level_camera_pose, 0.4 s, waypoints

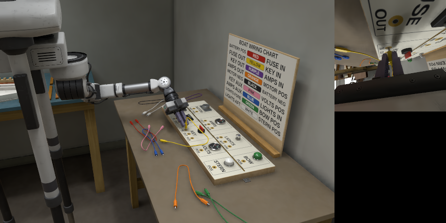R 75 642 1201, 42 64 -64, 84 0 54, 11. Base. Camera 700, 0 43 90, 100 1 0
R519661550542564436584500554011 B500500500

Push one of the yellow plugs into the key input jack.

R518663550541565435584501554000
